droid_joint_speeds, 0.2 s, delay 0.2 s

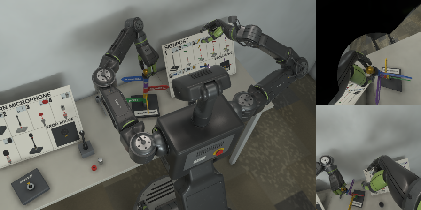R joints 92 79 -40 133 -89 79 -79, 382 -223 498, 33 70 -64, 90 -43 0, 26, tips 15 18 124, 15 76 126, 6 43 74, -10 40 66, -21 39 60. L joints 96 7 -85 58 128 -110 -104, 450 9 300, 0 0 -100, 96 27 0, 33, tips 15 -23 124, 25 -71 126, 5 -70 126, -10 -42 57, -22 -41 51. Torso joints 459. Base. Camera -491 480 1590, 48 -28 -83, -44 -90 5

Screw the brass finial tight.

[-0.01, 0.01, 0.00, 0.00, 0.01, -0.01, -0.01, 0.73, 0.000, 0.000, 0.000, 0.000, 0.000, 0.000, 0.000, 0.000, 0.000, 0.000, 0.000, 0.000, 0.000, 0.000, 0.000, 0.10, 0.71, -0.15, 0.98, -0.08, 1.37, 1.74, 0.62, 0.000, 0.000, 0.000, -0.002, 0.005, 0.002, 0.004, 0.005, 0.001, 0.003, 0.005, 0.016, 0.003, 0.008, 0.012, -0.001, 0.000, 0.000, 0.00]
